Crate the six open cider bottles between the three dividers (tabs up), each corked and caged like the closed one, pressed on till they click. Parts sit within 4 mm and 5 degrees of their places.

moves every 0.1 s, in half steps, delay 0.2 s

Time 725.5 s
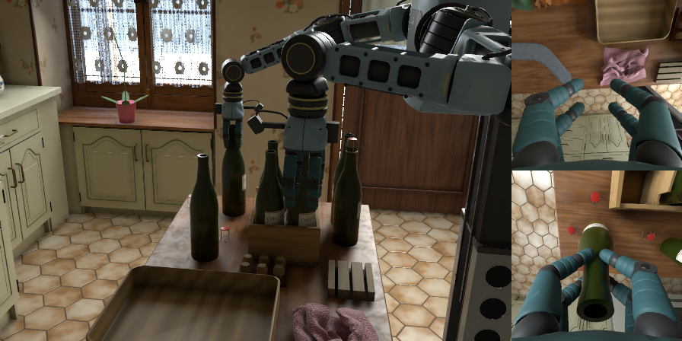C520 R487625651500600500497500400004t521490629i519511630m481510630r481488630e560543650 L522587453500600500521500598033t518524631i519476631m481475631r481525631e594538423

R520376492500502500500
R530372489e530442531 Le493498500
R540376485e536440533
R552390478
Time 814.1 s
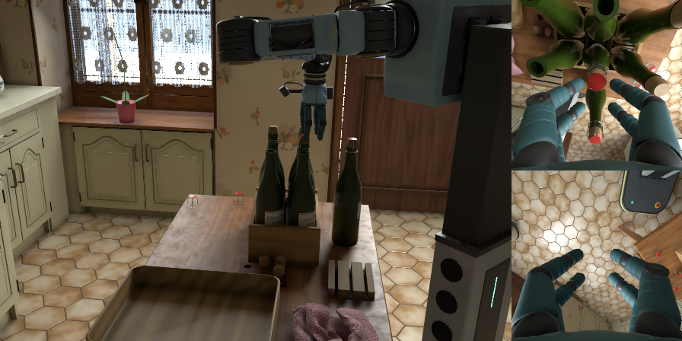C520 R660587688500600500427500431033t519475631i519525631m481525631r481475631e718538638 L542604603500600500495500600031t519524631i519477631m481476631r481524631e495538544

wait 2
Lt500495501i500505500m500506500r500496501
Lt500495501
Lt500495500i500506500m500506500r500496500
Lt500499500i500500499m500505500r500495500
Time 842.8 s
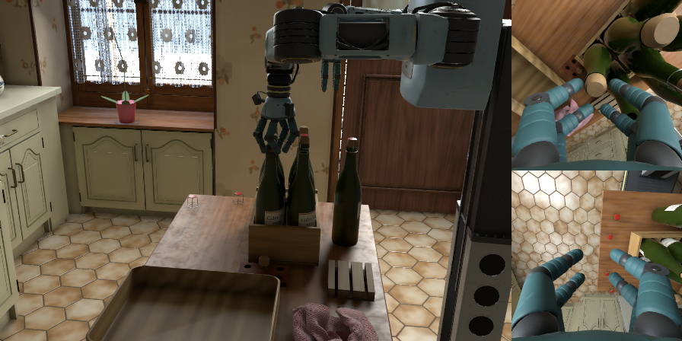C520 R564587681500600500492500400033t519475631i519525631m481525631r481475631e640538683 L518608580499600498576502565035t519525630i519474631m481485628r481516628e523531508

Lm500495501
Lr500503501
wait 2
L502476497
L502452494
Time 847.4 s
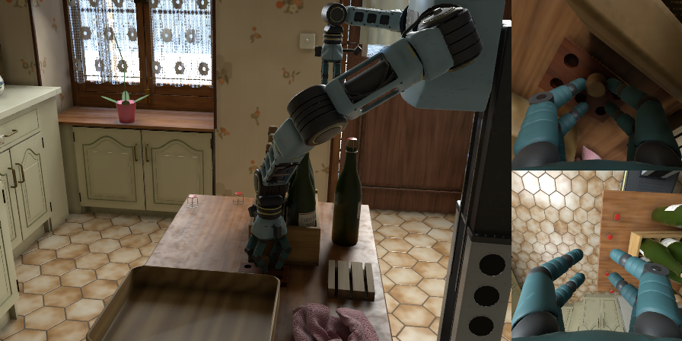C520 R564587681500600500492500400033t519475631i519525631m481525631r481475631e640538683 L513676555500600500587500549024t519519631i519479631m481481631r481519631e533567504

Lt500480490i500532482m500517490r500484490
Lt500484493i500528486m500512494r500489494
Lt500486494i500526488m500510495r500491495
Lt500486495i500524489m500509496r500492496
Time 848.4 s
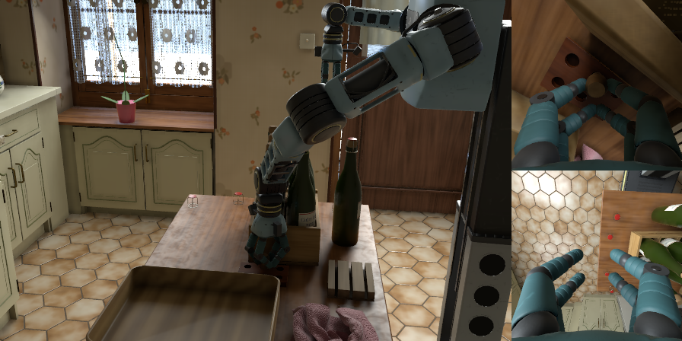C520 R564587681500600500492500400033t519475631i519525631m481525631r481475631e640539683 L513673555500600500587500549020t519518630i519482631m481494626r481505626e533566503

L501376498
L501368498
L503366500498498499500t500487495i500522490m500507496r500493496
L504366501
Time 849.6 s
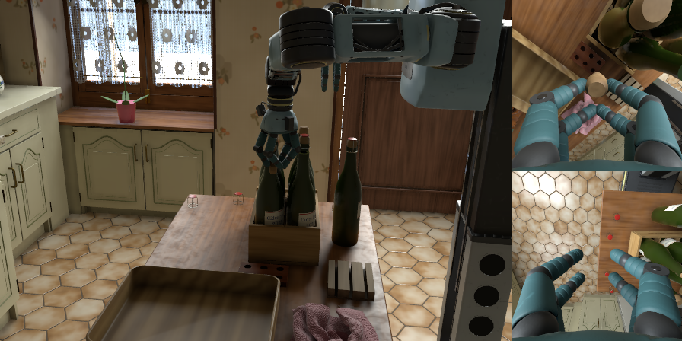C520 R564587681500600500492500400033t519475631i519525631m481525631r481475631e640538683 L519608560499600500585500552020t519518630i519482630m481494626r481505626e525530487

L577462565501498498500
L573478562
L560500547501498498500
L542516530
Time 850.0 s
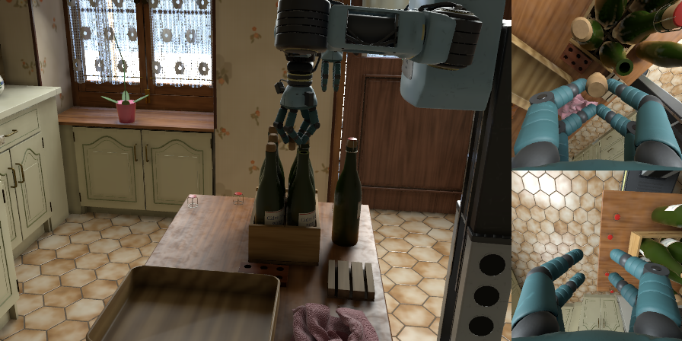C520 R564587681500600500492500400033t519475631i519525631m481525631r481475631e640538683 L531598571499600500585501553020t519518630i519482630m481494626r481505626e524525495

L522516513
hold
hold
hold
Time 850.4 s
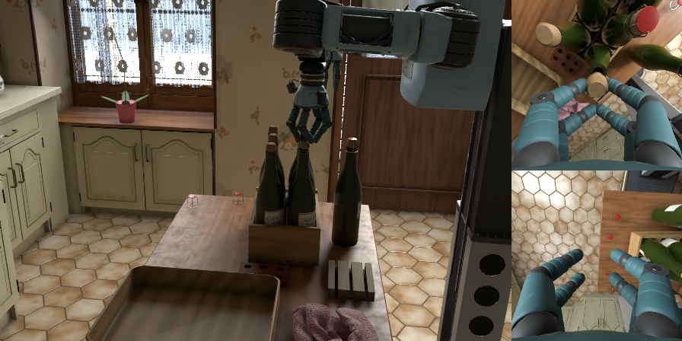C520 R564587681500600500492500400033t519475631i519525631m481525631r481475631e640538683 L538600577500600500584500554020t519518630i519482630m481494626r481505626e523526503

hold
L500506503498500503500
L501514506495500504500
L501520506
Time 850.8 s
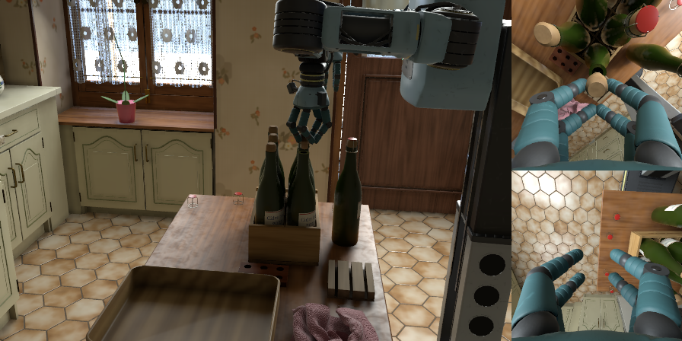C520 R564587681500600500492500400033t519475631i519525631m481525631r481475631e640538683 L538600577500600500584500554020t519518630i519482630m481494626r481505626e523526503

L500518503
L501512498
hold
hold
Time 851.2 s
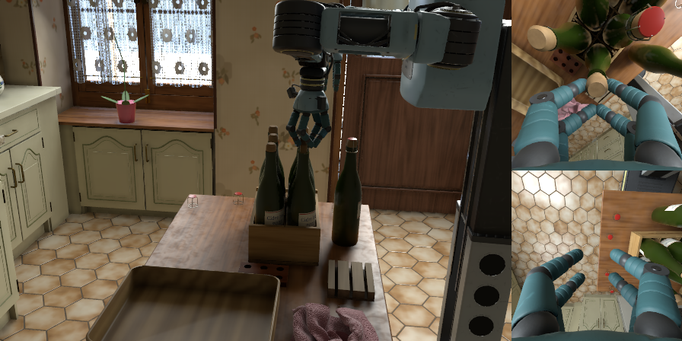C520 R564587681500600500492500400033t519475631i519525631m481525631r481475631e640538683 L538603578499600498584502554020t519518630i519482630m481494626r481505626e523527507

hold
hold
L501510498
L502520497
L502524497
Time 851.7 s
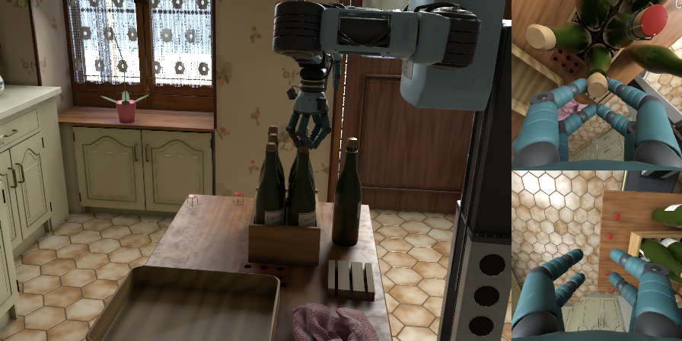C520 R564587681500600500492500400033t519475631i519525631m481525631r481475631e640538683 L537604578499600498584502554020t519518630i519482630m481494626r481505626e523528507

L502518497t500490497i500519492m500506497r500494497
L501510498t500497499i500506498m500502499r500498499
Lt500501500i500499500m500499500r500501500
Lt500503500i500497500m500497500r500503500
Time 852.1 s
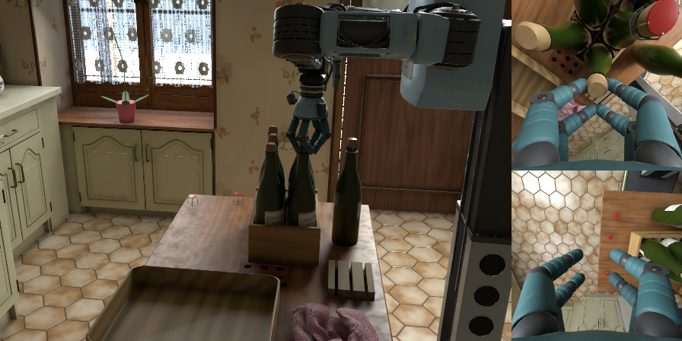C520 R564587681500600500492500400033t519475631i519525631m481525631r481475631e640538683 L538607578499600498584502554021t519518630i519482630m481494626r481505626e523530507

Lt500504500i500495500m500495500r500505500
Lt500508500i500492500m500487503r500514503
Lt500505500i500494500m500485504r500516504
Lm500487504r500514504
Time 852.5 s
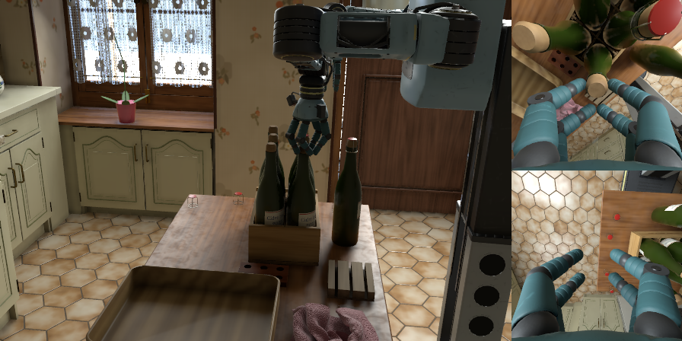C520 R564587681500600500492500400033t519475631i519525631m481525631r481475631e640538683 L538608578499600498584502554027t519522630i519478631m481491626r481508626e523530507

Li500499500m500492502r500509502
Lt500500501m500495501r500505501
hold
hold
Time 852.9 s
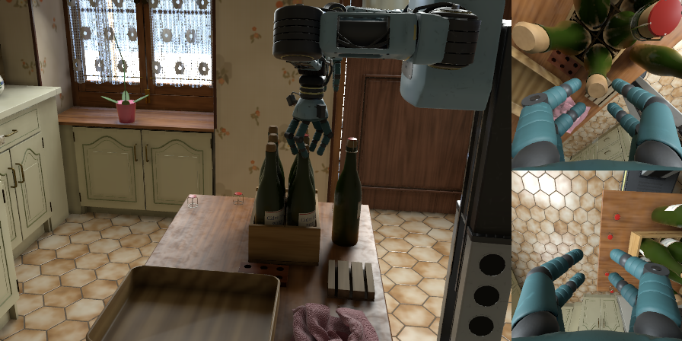C520 R564587681500600500492500400033t519475631i519525631m481525631r481475631e640538683 L537608578499600498584502554038t519527630i519473631m481476631r481524630e523530507

R505502486i500499500r500501500 L502478497e500482500
R506510475e506500499 L502456494
R507532459 L500448480499498502500
R510556445 L497456459500496500500
R510578434500498500500 L492468428500494500500
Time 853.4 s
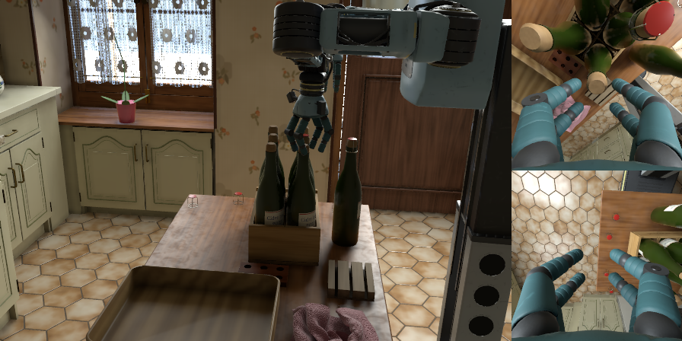C520 R564588679500600500492500400032t519475631i519524631m481525631r481476631e641537682 L537604578499600498584502554038t519527631i519473631m481473631r481526631e523527507

R512596428 L489478401500494500500e511478402
R513608430 L487484380500492500500e522480383
R511614439 L487484370500492500500e536484371
R510620451 L486486367501490498500e551492367
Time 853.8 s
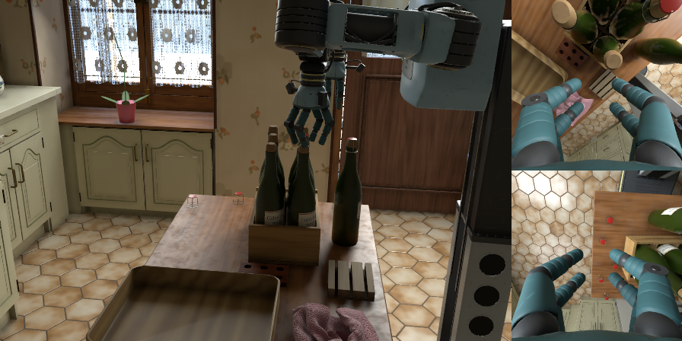C520 R565601669500600500493500400032t519475631i519524631m481525631r481476631e640537683 L536598567498600498583503556038t519527631i519473631m481473631r481526631e524524495

R510624463499498502500 L486486367498492499500
R507628473 L486486367498492499500
R505630479 L486486367498492499500
R504630483e395522509 L486486367498490499500
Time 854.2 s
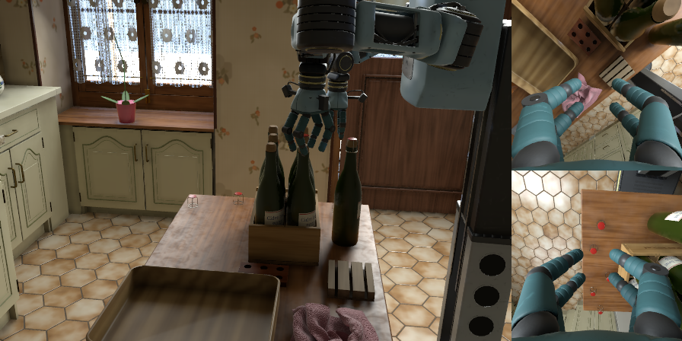C520 R567623660500600500493500400032t519475631i519524631m481525631r481476631e631535686 L533595544498600499580502561038t519527631i519473631m481473631r481526631e533522470

R504630488500498500500e400540500 L486488367498490499500
R501626491e414552493 L488488366498490499500
R502618494e430562484 L488486366498492499500
R502596497e448556483 L488486366498492499500
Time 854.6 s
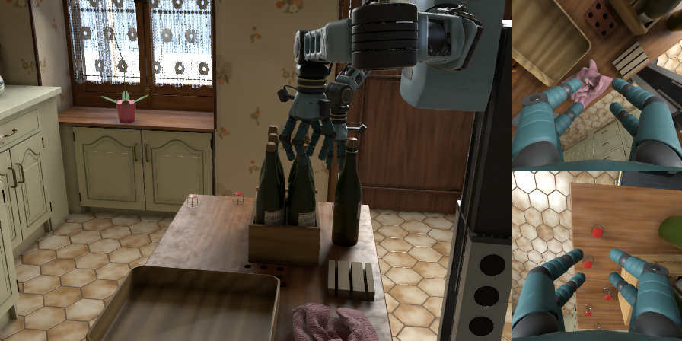C520 R568646657501600500494500400032t519475631i519524631m481525631r481476631e613538688 L531593521499600500576501565038t519527631i519473631m481473631r481526631e552525448

R501570498e462542485 L488486366498492499500
R500540500 L486488367498490499500
L486488367498490499500
L487488373498492499500
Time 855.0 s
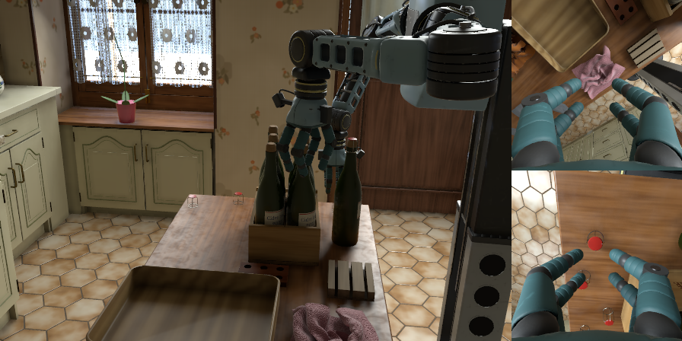C520 R568665656501600500495500400032t519475631i519524631m481525631r481476631e602548685 L528590497499600501573500569038t519527631i519473631m481473631r481526631e576533437

L489488381498492499500
L491490403e538518502
L493492427496494499500
L497496456
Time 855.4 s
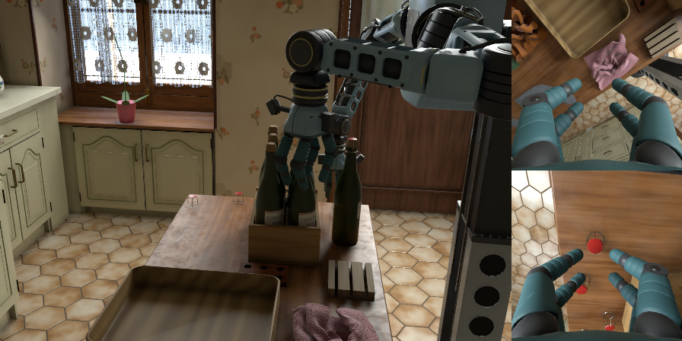C520 R568667656501600500495500400032t519475631i519524631m481525631r481476631e601549685 L525588475500600501569499572038t519527631i519473631m481473631r481526631e592537435

hold
L502498494
L503498500500500500500
hold
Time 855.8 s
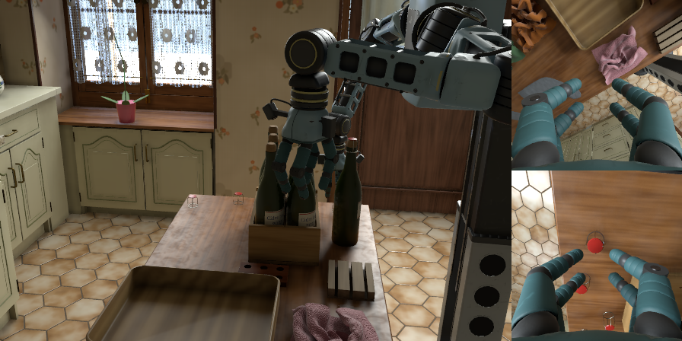C520 R568667656501600500495500400032t519475631i519524631m481525631r481476631e600549685 L524587465500600500567500574038t519527631i519473631m481473631r481526631e595539436

hold
R502500501500506500500
R503502502500514500500
R504504505502524501500
R503504507502532501500
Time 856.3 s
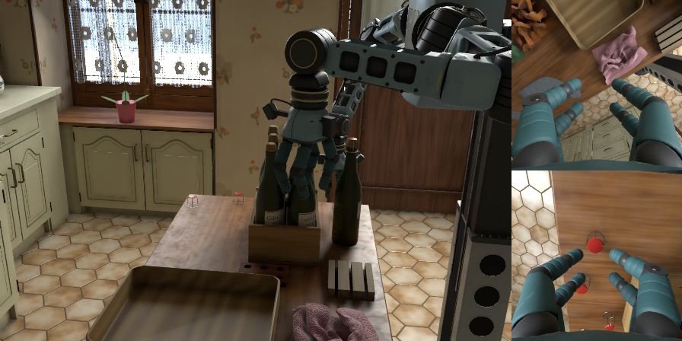C520 R568667656501600500494500400032t519475631i519524631m481525631r481476631e600549685 L524587465500600500567500574038t519527631i519473631m481473631r481526631e595539436

R504504508500536500500
R504506508499540502500
R504506508499540502500
R505508506500540500500
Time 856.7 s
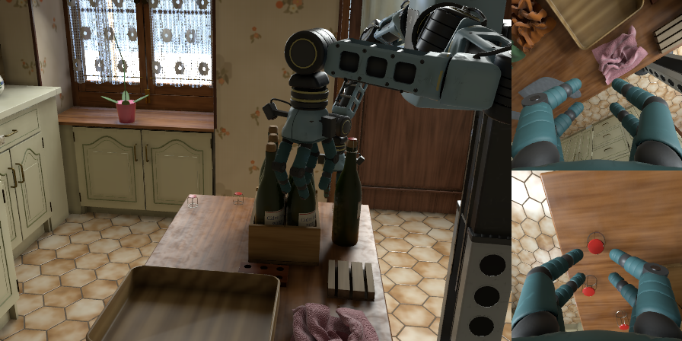C520 R568668657500600500476500403032t519475631i519524631m481525631r481476631e601550685 L524587465500600500567500574038t519527631i519473631m481473631r481526631e595539436

R505508506500540500500
R504510505500538500500
R505512506500534500500
R504512505500528500500
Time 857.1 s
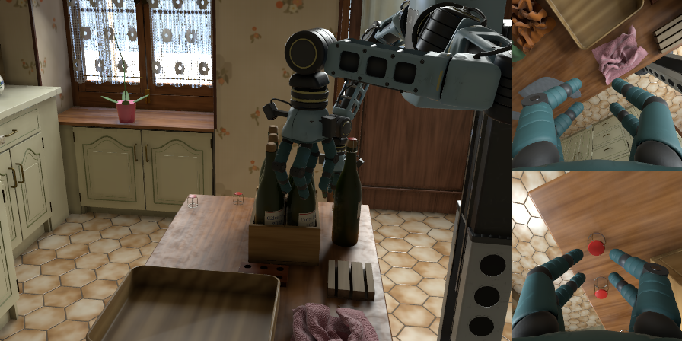C520 R568669658500600500453500412032t519475631i519524631m481525631r481476631e602551685 L524587465500600500567500574038t519527631i519473631m481473631r481526631e595539436

R503516502500520500500
R502518501502512501500
R502520501
R502518501
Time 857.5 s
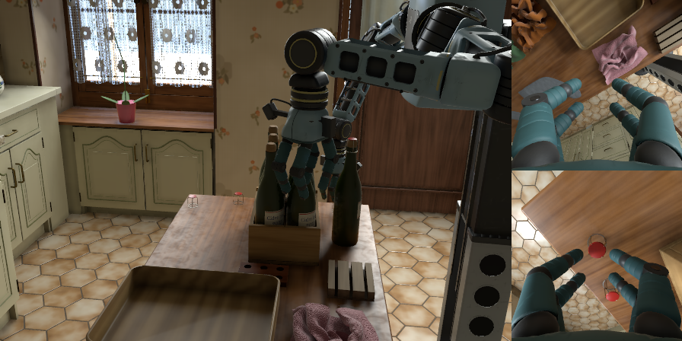C520 R569672659500600500437500422032t519475631i519524631m481525631r481476631e602552684 L524587465500600500567500574038t519527631i519473631m481473631r481526631e595539436

R502512501
hold
hold
Rt500505500i500495500m500495500r500504500
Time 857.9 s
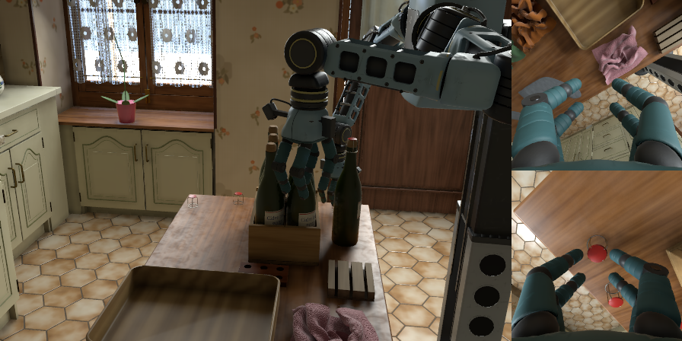C520 R569675659500600501435500424032t519475631i519524631m481525631r481476631e601555683 L524587465500600500567500574038t519527631i519473631m481473631r481526631e595539436

hold
Rt500505500i500495500m500495500r500504500
Rt499500500i500501500m500495500r500504500
Rt500499500m500495500r500504500
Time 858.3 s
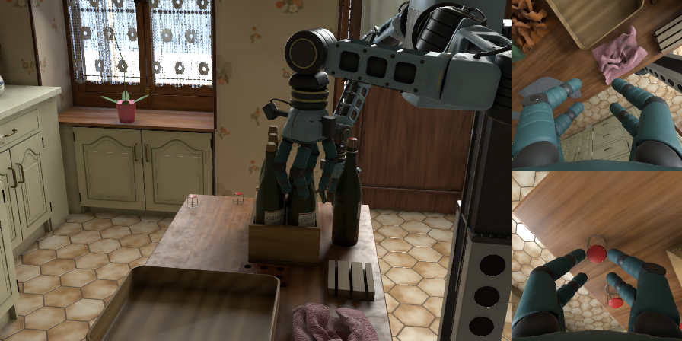C520 R569675659500600501435500424026t519479631i519522631m481521631r481479631e601555683 L524587465500600500567500574038t519527631i519473631m481473631r481526631e595539436

Rt500503499i500496499m500498499r500501499
Rt500506498i500491498m500495498r500505498
hold
Rt500505499
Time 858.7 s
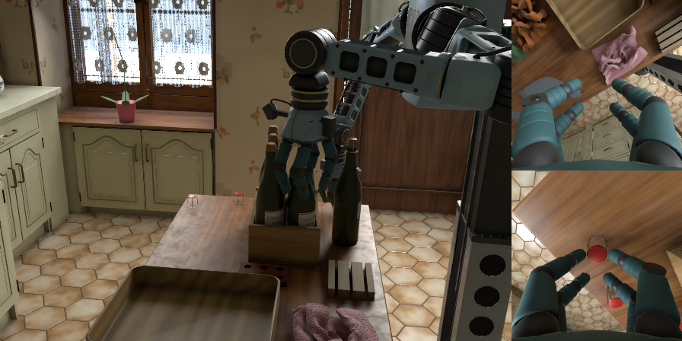C520 R569675659500600501435500424026t519479631i519522631m481516631r481483630e601555683 L524587465500600500567500574038t519527631i519473631m481473631r481526631e595539436

hold
hold
R503476500500498500500
R501450498500496500500
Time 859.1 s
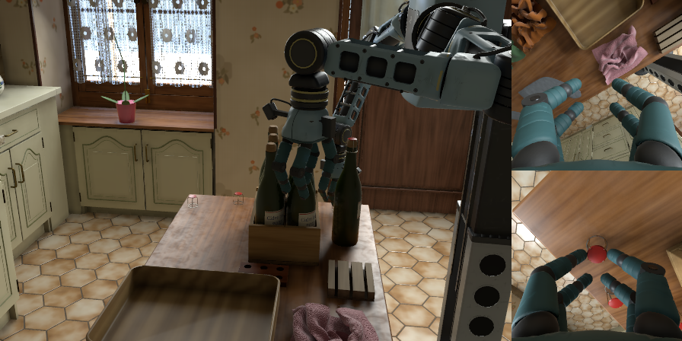C520 R569675659500600501435500424025t518480631i519521631m481513629r481486629e601555683 L524587465500600500567500574038t519527631i519473631m481473631r481526631e595539436

R500420497500492500500
R499400494500488500500
R497384490500486500500
R494378484498484499500
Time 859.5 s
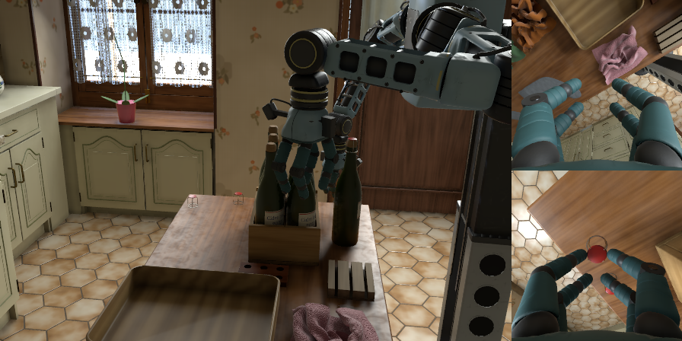C520 R569665659500600501438500422025t518480631i519521631m481513629r481486629e604550685 L524587465500600500567500574038t519527631i519473631m481473631r481526631e595539436

R492376477498484499500
R488378472498484499500
R486380465500484500500
R481382457500484500500
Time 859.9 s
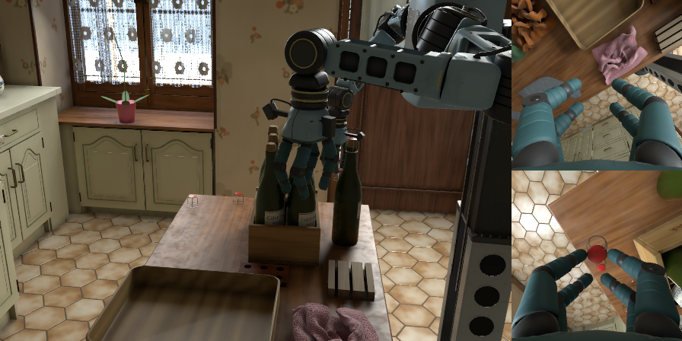C520 R567644656500600500446500416025t518480631i519521631m481513629r481486629e614540688 L524587465500600500567500574038t519527631i519473631m481473631r481526631e595539436

R478386448500484500500
R475392443498484499500
R470398435498484499500
R466402427500482500500
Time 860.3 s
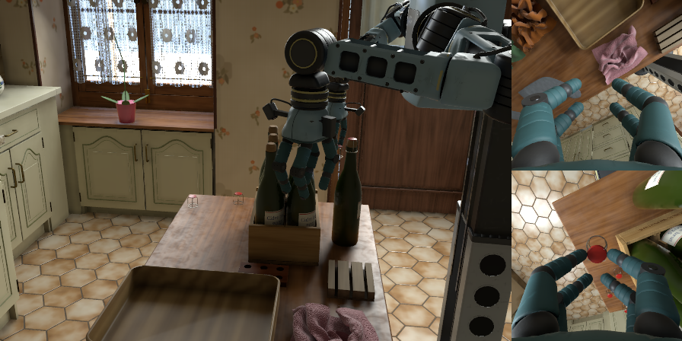C520 R563623648499600500454500411025t518480631i519521631m481513629r481487629e620535688 L524587465500600500567500574038t519527631i519473631m481473631r481526631e595539436

R464406423500482500500e424502500
R462410419500484500500e407498495
R458418414498484499500e392492489
R457426408500484497500
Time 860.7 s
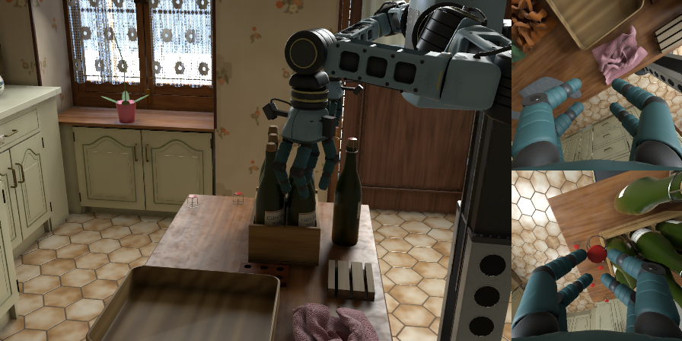C520 R557605635499600500463500407025t518480631i519521631m481513629r481487629e612535688 L524587465500600500567500574038t519527631i519473631m481473631r481526631e595539436

R455436401498484499500
R451448396500484500500
R450462391500484500500
R450474388499484502500
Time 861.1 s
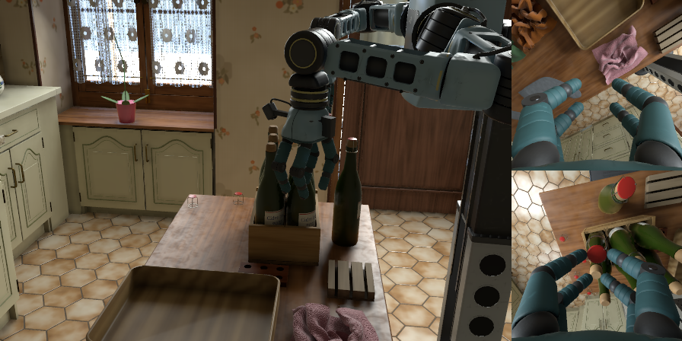C520 R549593619500600500473500404025t518480631i519521631m481513629r481487629e591534685 L524587465500600500567500574038t519527631i519473631m481473631r481526631e595539436

R448486387497484500500
R447496388497484500500e400500409
R451504396499484502500e416502411
R457514408499486502500e433502415
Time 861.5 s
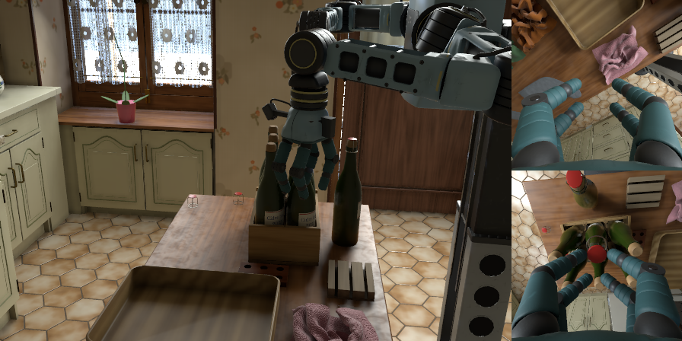C520 R539588598501600501482501402025t518480631i519521631m481513629r481487629e568533672 L524587464500600500567500574038t519527631i519473631m481473631r481526631e595539436

R470524432498488503500
R480530459498492503500
R493524483
hold
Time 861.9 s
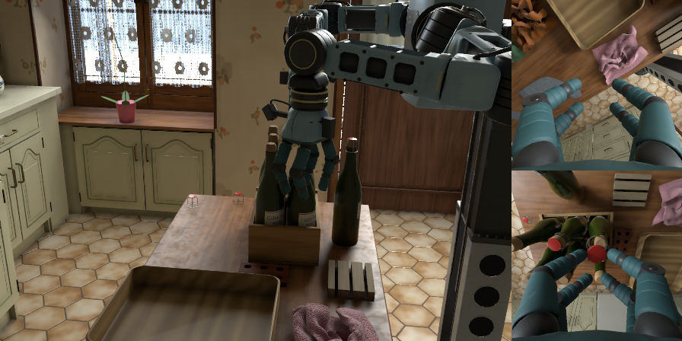C520 R531592582500600501491501400025t518480631i519521631m481513629r481487629e554535655 L524587464500600500567500574038t519527631i519473631m481473631r481526631e595539436

hold
hold
hold
R499512504
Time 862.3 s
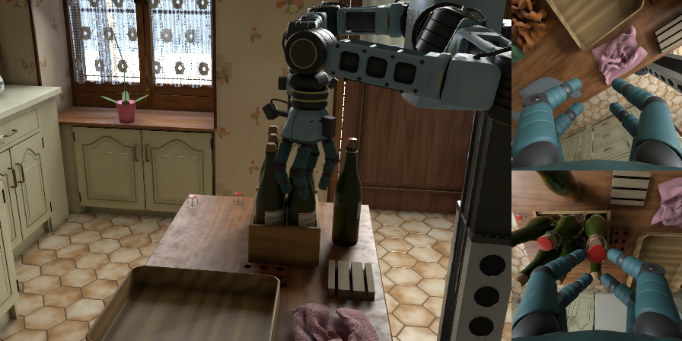C520 R531593581500600500492500400025t518480631i519521631m481513629r481487629e554535654 L524587465500600500567500574038t519527631i519473631m481473631r481526631e595539436

R498526506
R498538506
R501540506
R503534502
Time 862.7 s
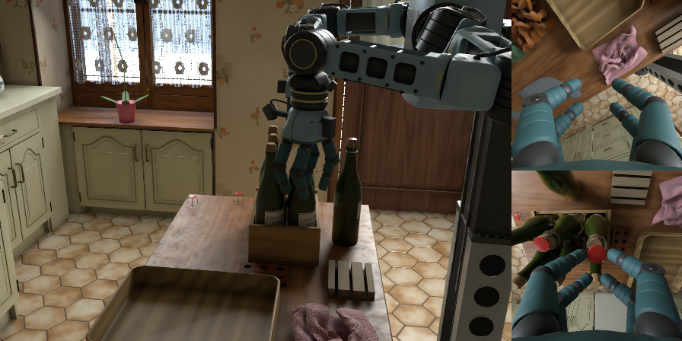C520 R530596581500600500491500400025t518480631i519521631m481513629r481487629e554536654 L524587464500600500567500574038t519527631i519473631m481473631r481526631e595539436

R503526502
R503518502
R502514501t500503499i500494498
R502508501500500500500t500501500i500498500
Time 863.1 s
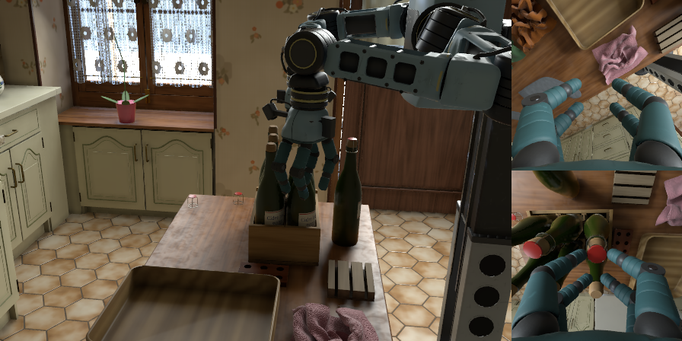C520 R530602582500600500492500400025t518480631i519521631m481513629r481487629e554539654 L524587464500600500567500574038t519527631i519473631m481473631r481526631e595539436

Rt500499500i500501500m500501500r500499500
Rt500497500i500503500m500504500r500496500
Rt500496500i500504500
Rm500504500 L502498501
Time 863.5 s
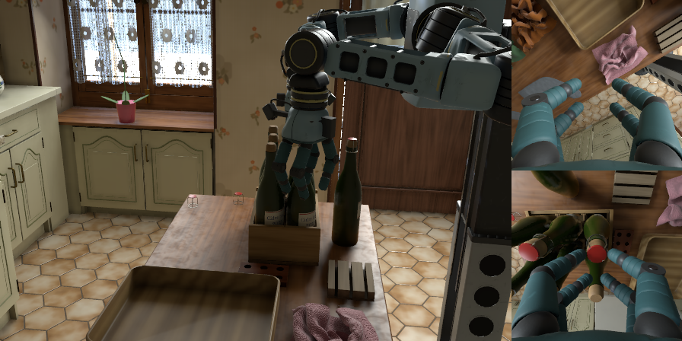C520 R530604582500600500492500400027t518479631i519522631m481513629r481486629e554540654 L524587464500600500567500574038t519527631i519473631m481473631r481526631e595539436

Rt500499500i500501500m500506501r500495501
Ri500499500m500506502r500494502
Rm500506502
Rm500504501r500496501
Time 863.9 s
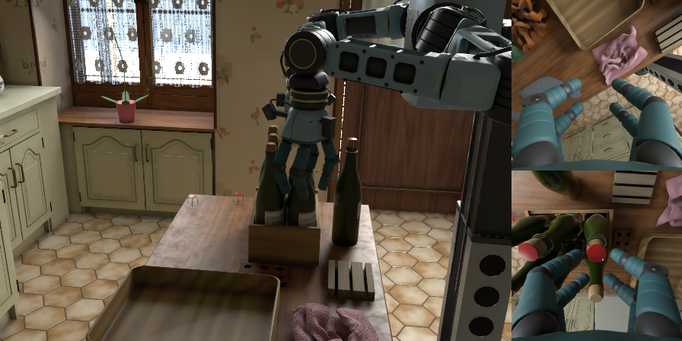C520 R530604582500600500492500400033t518476631i519525631m481520630r481480630e554540654 L524587464500600500567500574038t519527631i519473631m481473631r481526631e595539436

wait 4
R503498502
hold
hold
R503486502
R502474501t500505500i500494500m500495500r500504500
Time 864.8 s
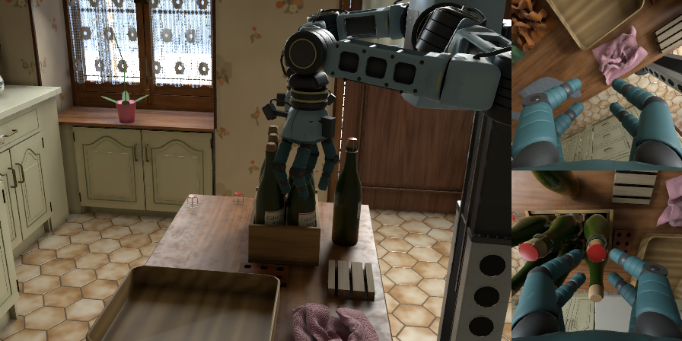C520 R530604582500600500492500400032t518476631i519524631m481524631r481476631e554540654 L524587464500600500567500574038t519527631i519473631m481473631r481526631e595539436

R502474501
Rt500505500i500494500m500495500r500504500
Rt500505500i500494500m500495500r500504500
Rt500505500i500494500m500495500r500504500
